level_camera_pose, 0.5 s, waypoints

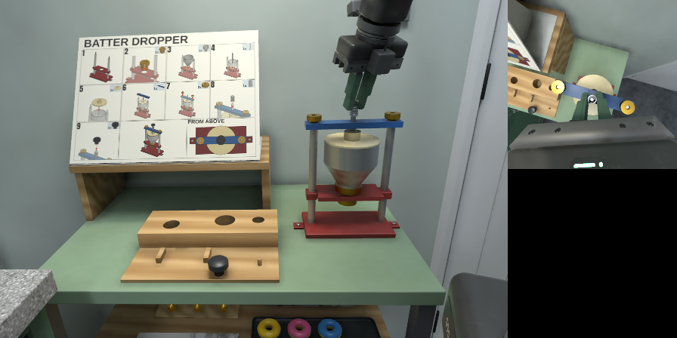R 189 118 641, -11 93 34, 95 0 31, 15. Camera 392, -1 36 93, 100 4 0
R547529410489593534595500531015

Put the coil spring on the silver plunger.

R547532410488593534595500531009
